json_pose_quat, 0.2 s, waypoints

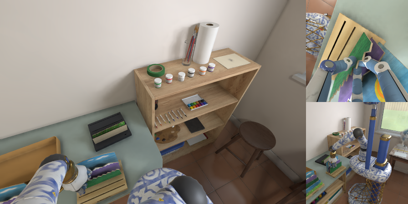R 305 314 96, 12 -2 -99, 99 -1 12, 0, tips 0 -9 146, 4 4 146, -5 4 146. Base. Camera 14 119 775, 65 -28 -71, -40 -92 0
{"arm": {"position": [0.305, 0.314, 0.096], "rotation": [0.049, 0.710, 0.701, 0.037], "gripper": 0.000, "thumb": [0.000, -0.009, 0.146], "index": [0.004, 0.004, 0.146], "middle": [-0.005, 0.004, 0.146]}, "base": [0.000, 0.000, 0.000]}

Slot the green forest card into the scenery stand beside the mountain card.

{"arm": {"position": [0.305, 0.313, 0.093], "rotation": [0.048, 0.711, 0.701, 0.041], "gripper": 0.039, "thumb": [0.000, 0.019, 0.126], "index": [-0.028, -0.016, 0.112], "middle": [0.027, -0.015, 0.114]}}
